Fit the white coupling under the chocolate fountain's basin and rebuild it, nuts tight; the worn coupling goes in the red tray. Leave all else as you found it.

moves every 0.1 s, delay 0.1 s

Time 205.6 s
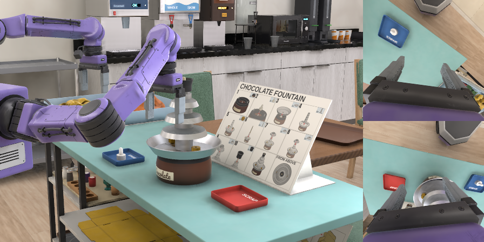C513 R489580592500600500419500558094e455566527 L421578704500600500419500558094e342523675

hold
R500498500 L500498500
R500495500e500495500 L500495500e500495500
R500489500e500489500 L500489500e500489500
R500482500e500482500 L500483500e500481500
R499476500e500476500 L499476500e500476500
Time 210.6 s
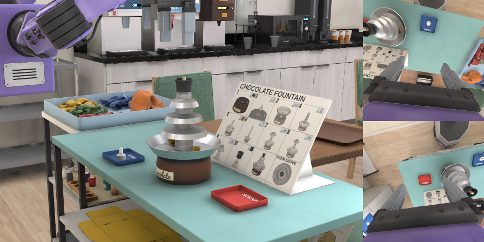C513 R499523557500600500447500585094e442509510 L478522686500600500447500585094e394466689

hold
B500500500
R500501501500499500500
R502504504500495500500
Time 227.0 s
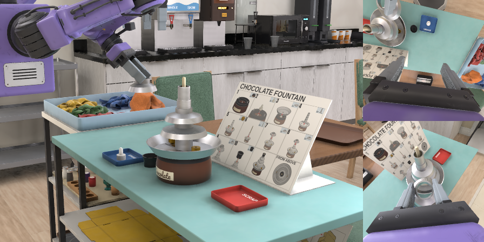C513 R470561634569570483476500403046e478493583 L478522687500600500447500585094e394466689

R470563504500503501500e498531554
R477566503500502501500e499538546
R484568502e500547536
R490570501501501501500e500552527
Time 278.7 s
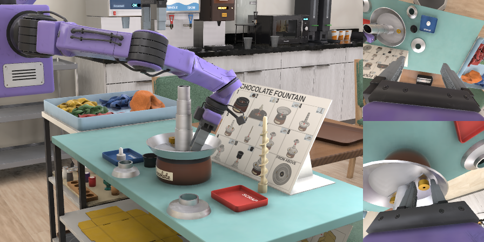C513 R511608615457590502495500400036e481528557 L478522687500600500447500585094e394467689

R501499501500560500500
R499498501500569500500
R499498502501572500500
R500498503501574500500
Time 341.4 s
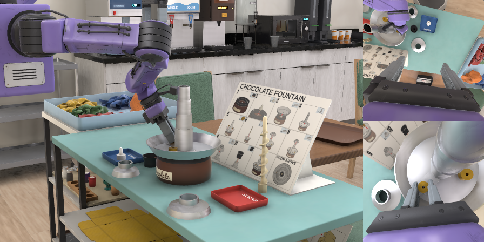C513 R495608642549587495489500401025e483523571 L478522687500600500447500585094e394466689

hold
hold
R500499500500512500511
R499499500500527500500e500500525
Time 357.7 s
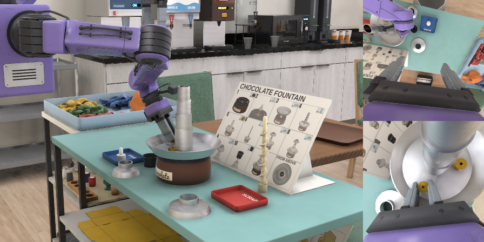C513 R495607642549587489478501402025e483526572 L478521686500600500447500585094e394466689

R500499500499484500500
R499499500499513500500e501499511
R499499500500541500500
R498499500500560500500e500497549
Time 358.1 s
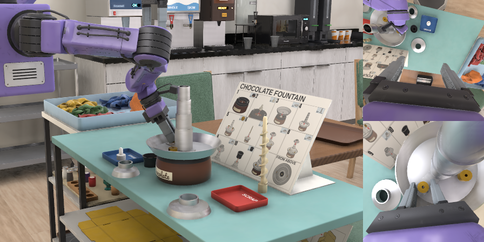C513 R495607642548587489478500402036e483526572 L478522686500600500447500585094e394466689

R498499500500571500500
R498499500500576500500e495496550
R498499499499577500500
R498499499499577500500e493498534
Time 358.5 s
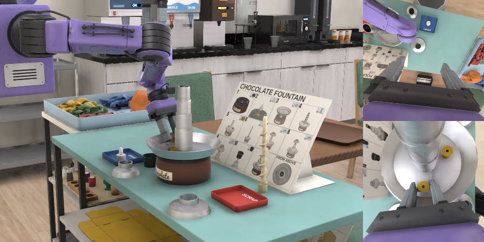C513 R495607642525587458414500449036e482525589 L478522687500600500447500585094e394467689

R498499499500577500500
R498499500500577500500e496499512
R497500500500577500500
R497500501500574500500e502502490
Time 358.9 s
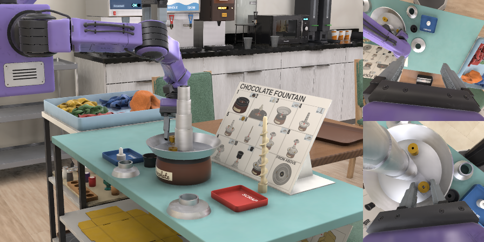C513 R494607641484587453405500532036e481524595 L478521687500600500447500585094e394466689

R498501501500565500500
R499500501500551500481
R500500500500521500500
R500499500500490500500
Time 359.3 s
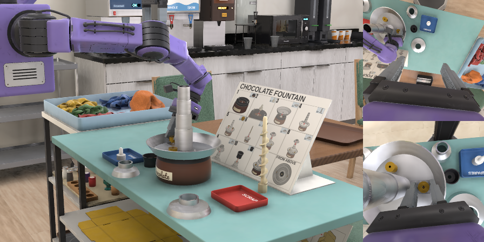C513 R494607642460587470441500581026e482524590 L478522686500600500447500585094e394466689

R501499499500459500500e496500513
R502499499500440500500
R502499500500429500500e497500508
R502499500500425501500
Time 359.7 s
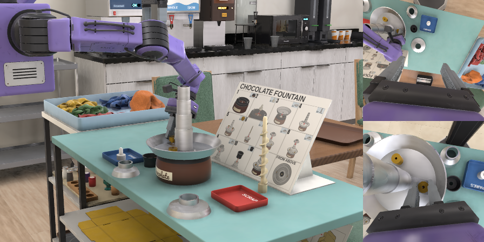C513 R494607641481587454408500539025e481524595 L478522687500600500447500585094e394466689

R502499501500425501490e502502491
R502499501500427501500 Le500502500
R501498502500429500500
R501498502500431500500e506507467
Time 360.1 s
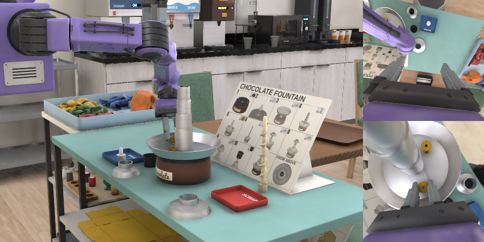C513 R495607641521587455409500458025e482525590 L478522686500600500447500585094e394466689

R501499502499432500500
R500499502499434500500e504506453
R500499502499441500500
R500500501499451500500e500505456
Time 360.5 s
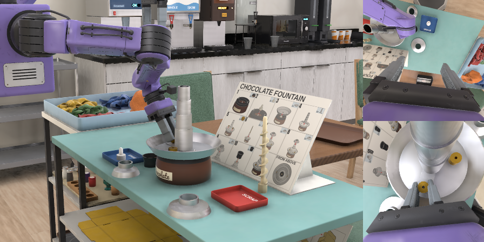C513 R495607642546587481461500408025e483526577 L478521686500600500447500585094e394466690

R500499501500467500500
R500497500
R500496500
hold
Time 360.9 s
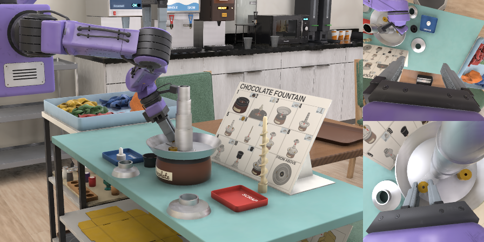C513 R495606642550587495489500401025e483527569 L478522686500600500447500585094e394466690

hold
hold
hold
R500494500
R499488500
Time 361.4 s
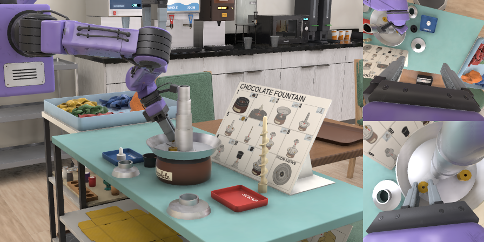C513 R495606642550587495489500401025e483527569 L478522686500600500447500585094e394466689

R498480498
R496476494
R492482484e498493482
R487492474
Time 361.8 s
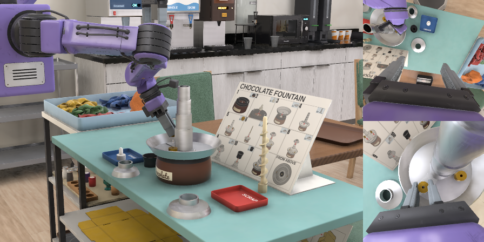C513 R495600641550587495489500401025e483523566 L478522687500600500447500585094e394466690

R483503467
R483510467
R487514476
R493515487
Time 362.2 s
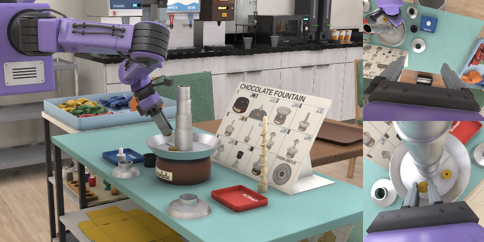C513 R490601631550587495489500401025e481524557 L478522686500600500447500585094e394466690

R497511495
hold
R500502500
hold
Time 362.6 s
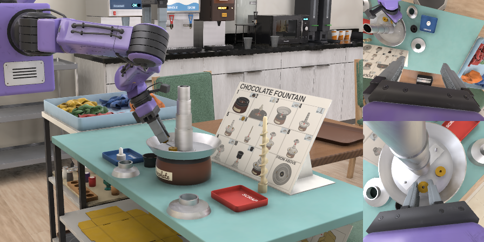C513 R489604629550587494489500401025e481525557 L478522687500600500447500585094e394466690

hold
hold
R500503500
R500506500
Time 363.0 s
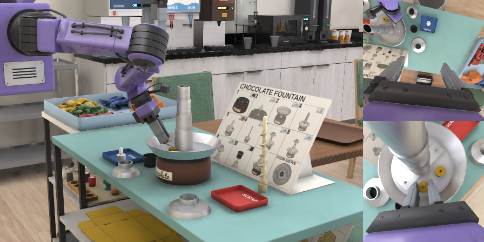C513 R489604629550587495489500401025e481525557 L478522686500600500447500585094e394466690

R500511500
R499513500e500509501
R499512500
R500508500500500500515
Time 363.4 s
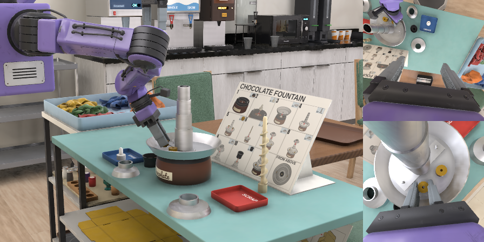C513 R489608629549587494489500401025e481527558 L478522687500600500447500585094e394466690

R500504500
hold
hold
hold
hold
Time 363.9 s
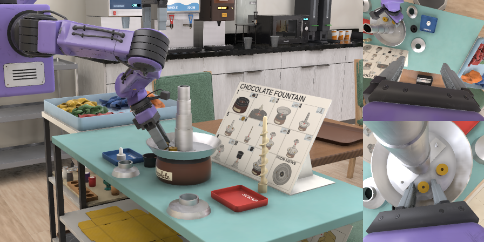C513 R489609629549587494489500401040e481528558 L478522686500600500447500585094e394466689

R497495501
R493489501
R487476502
R482463502500499500503
R485450501500496502500e498480490
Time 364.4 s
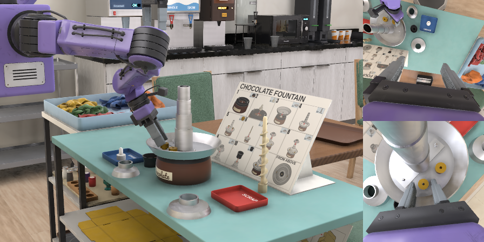C513 R485603630549587495489500401043e481525558 L478522686500600500447500585094e394466689

R492441500499492503503e496476481
R503436499499489505500e492475473 Le500497500
R510434498498487506503e490475470
R515434498498486507500e488476472
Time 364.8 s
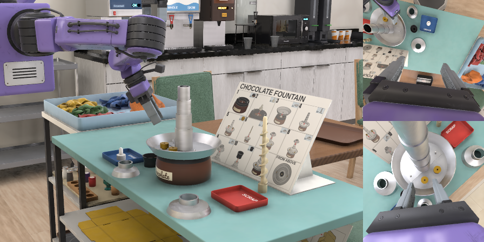C513 R484584630546589499500499400049e479517551 L478522686500600500447500585094e394466690

R516433498498484508505e487478474
R519434498498482509500e487481476
R521436497498480510506e488485479
R526447496497475512500e491493483
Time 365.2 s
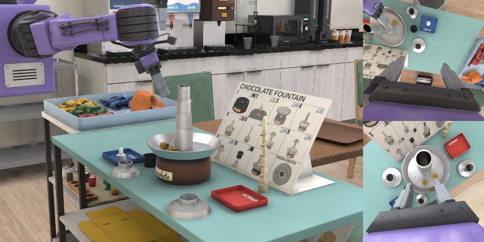C513 R490563629537593505519497402060e475510542 L478522687500600500447500585094e394467689

R528459495497472513504
R528474495497474512500
R523486496498479510500
R516498498499486507500
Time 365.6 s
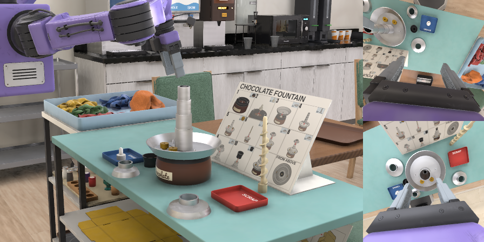C513 R499552627521597510546499411064e474510540 L478522686500600500447500585094e394466689

R509506500
R504507501
R502505500
hold
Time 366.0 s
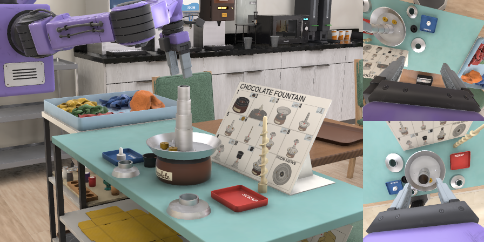C513 R501553627517598511552500415064e474511540 L478522686500600500447500585094e394466689

hold
hold
hold
R500505501
R501510501
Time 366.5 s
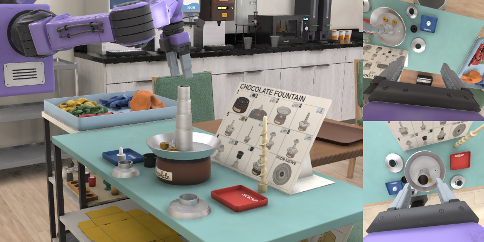C513 R501554627518598511552500414064e474511540 L478522686500600500447500585094e394466689

R503520502
R505528503
R506531503
R506530503
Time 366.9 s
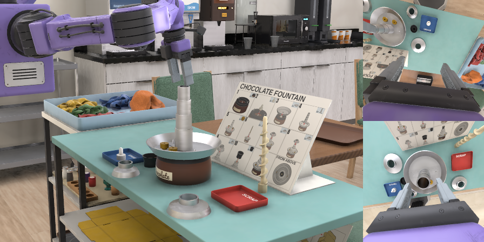C513 R503562628517598511552500414064e474513540 L478522686500600500447500585094e394466689

R504523503
R503517502
R501510501
hold
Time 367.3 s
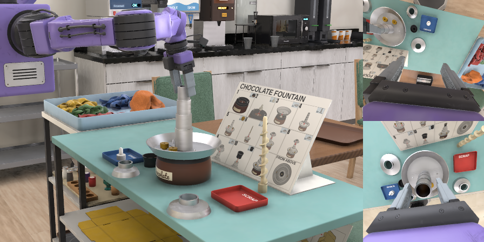C513 R504568629517598511552500414064e475515541 L478522686500600500447500585094e394466689

hold
R500500500500499500462
hold
hold
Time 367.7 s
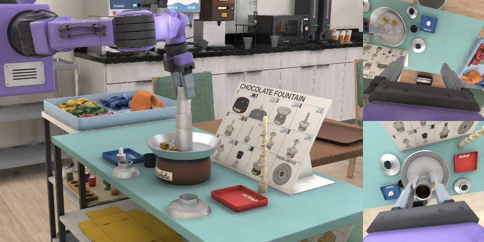C513 R504569629517598511552500415038e475515541 L478522686500600500447500585094e394466689

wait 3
R500493500
R500485500e500499500
R500470500
R499457500
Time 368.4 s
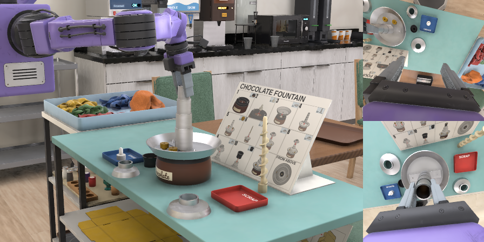C513 R504566629517598511552501415038e475514541 L478522686500600500447500585094e394466689

R498444501
R495437502500500499500
R488443506500499499500
R477456511500497499500
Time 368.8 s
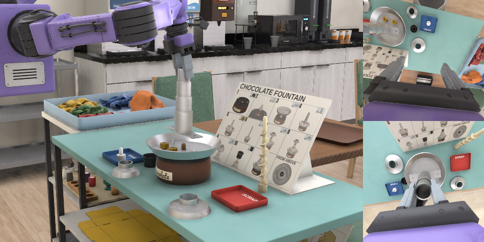C513 R503550629517598510552500415038e475508543 L478522686500600500447500585094e394466689

R463479517500495499500e503490510
R450498522500493499500
R442513525500492500500
R438520527500491500500
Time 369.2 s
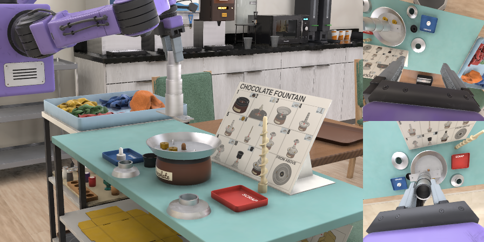C513 R492543634517598511557499418038e476505546 L478522686500600500447500585094e394466689

R437524528500491501500
R438526530500490501500e511501532
R441527534500490501500
R445527539500490500500
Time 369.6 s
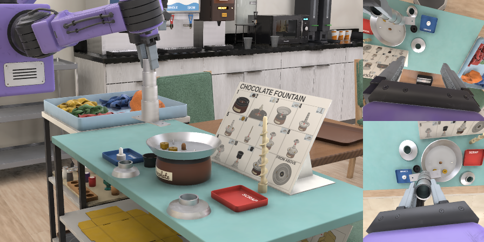C513 R472551644516598514565500424038e479505556 L478522686500600500447500585094e394466689

R451528546500489500500
R458529552500489500500e507507566
R467530558500489500500e504513568
R475529562500489500500e499518569
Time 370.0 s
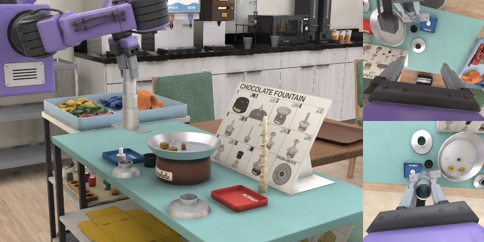C513 R457561659514598515574500432038e482506576 L478522686500600500447500585094e394466689

R485528565500490500500e495520564
R492527566500490501500e490521561
R499526568500491500500e486523558
R502525568500491500500e482524556
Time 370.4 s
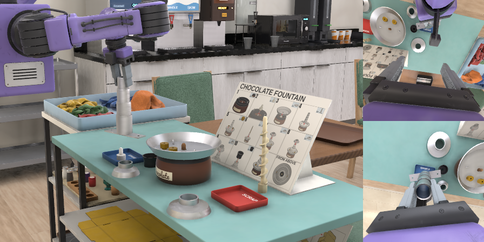C513 R452570680512598516581500441038e480513597 L478522687500600500447500585094e394466689

R505525569500491499500e478525554
R505525567501491500500e474526552
R505523560501492500500
R505521550501493500500
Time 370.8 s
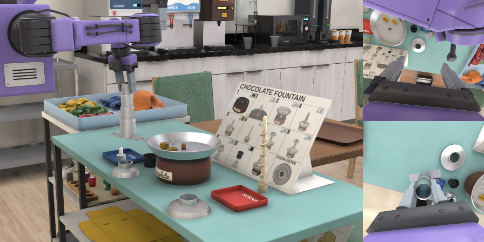C513 R453579702510598517586500450038e472521614 L478522687500600500447500585094e394467689

R504519533
R503517518
R502512507500499499500
hold
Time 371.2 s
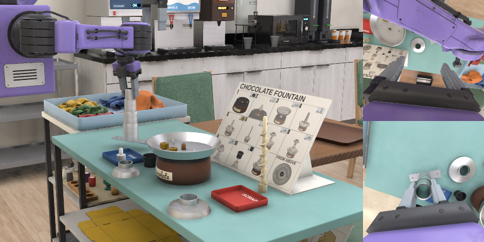C513 R454586713509598518589500454038e467525621 L478522687500600500447500585094e394467689

hold
hold
hold
R499502499
R499505499
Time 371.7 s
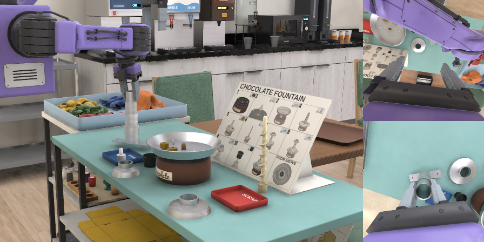C513 R454587713510598518589500454038e467525621 L478522687500600500447500585094e394467689

R500509499500499500500
R500511500e498511501
R500510500e498511501
R500508500500500501526e499506500
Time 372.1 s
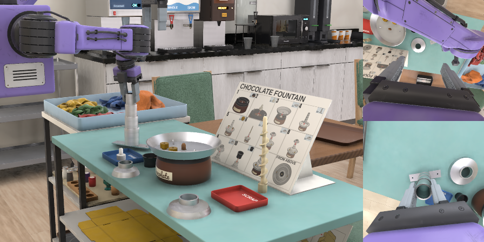C513 R454590713510598518589500455038e466528621 L478522687500600500447500585094e394466689

R500505500e499503501
hold
hold
hold
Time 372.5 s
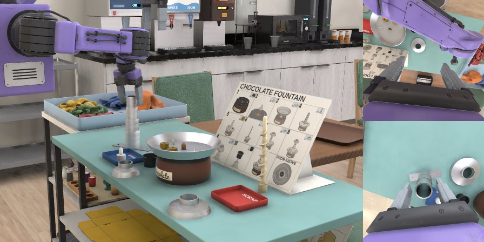C513 R454592713509598518589500455064e466529621 L478522686500600500447500585094e394466689

hold
R499495499
R498487497
R497474494
R496463490e509479491
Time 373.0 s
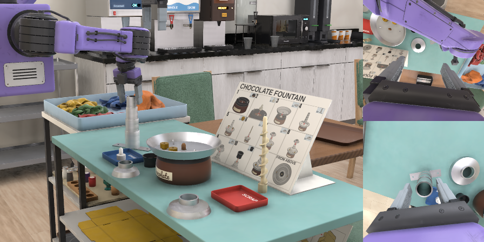C513 R454588712509598518589500455064e467527621 L478522687500600500447500585094e394466689

R493460480e513477486
R490462469e518479477
R486469455e521481469
R484476445
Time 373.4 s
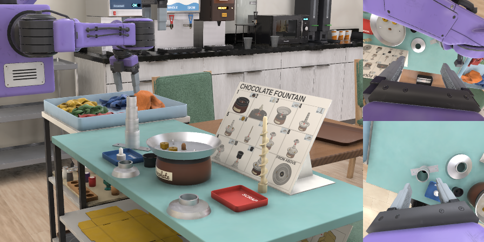C513 R451576704509598519589500455064e472520614 L478522687500600500447500585094e394466689

R481481438
R481483436499501500500
R480483436e516481456
R480482436499501500500e513481455
